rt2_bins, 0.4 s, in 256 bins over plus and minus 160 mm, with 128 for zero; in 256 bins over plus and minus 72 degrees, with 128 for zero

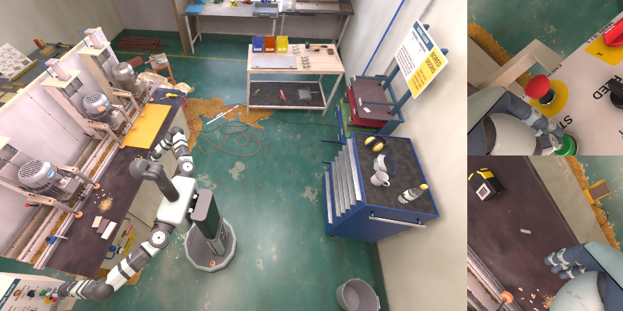R 562 -279 1041, 99 13 1, 1 1 -100, 81, tips 12 -10 103, 18 89 104, 3 90 105, -10 90 102. L 652 575 1052, 96 27 8, -7 -3 100, 0, tips 11 -35 104, 18 -42 106, 4 -42 105, -11 -42 102. Base. Camera -398 357 2351, 15 -55 -82, -98 -20 -4

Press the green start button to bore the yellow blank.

0 127 128 128 128 128 128 0 128 128 128 128 128 128 128 128 128 128 128 128 145 127 129 128 129 129 255 128 128 128 128 128 128 128 128 128 128 128 128 128 128 128
